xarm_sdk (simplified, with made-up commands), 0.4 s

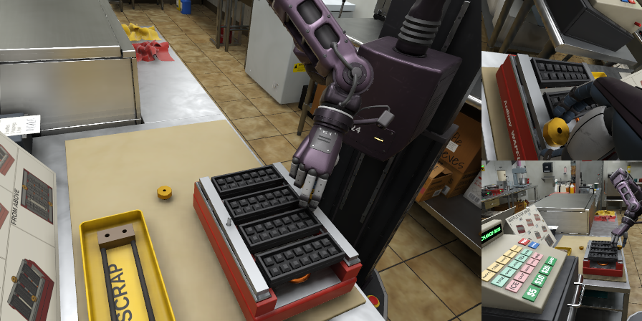R 384 34 115, -1 -1 -100, 95 30 -1, 39, tips 12 14 104, 20 65 105, 6 65 105, -8 33 55, -18 33 50. Base. Camera 797 207 484, -62 -51 -60, -70 71 11
arm.set_servo_cartesian([384.0, 34.5, 114.5, -179.6, 0.3, 107.7])
arm.set_gripper_position(409)
arm.move_thumb(12.1, 13.7, 104.3)
arm.move_index(20.5, 64.9, 105.3)
arm.move_middle(5.7, 65.2, 105.1)
arm.move_ring(-7.9, 33.5, 54.9)
arm.move_little(-17.9, 33.0, 49.6)
base.move(0.0, 0.0, 0.0)

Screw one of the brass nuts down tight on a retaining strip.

arm.set_servo_cartesian([383.7, 33.9, 114.6, -179.6, -0.1, 150.2])
arm.set_gripper_position(410)
arm.move_thumb(12.2, 13.8, 104.4)
arm.move_index(19.7, 65.8, 105.2)
arm.move_middle(5.7, 65.9, 105.1)
arm.move_ring(-7.9, 33.5, 55.0)
arm.move_little(-18.2, 32.9, 49.2)
base.move(0.1, 0.0, 0.0)
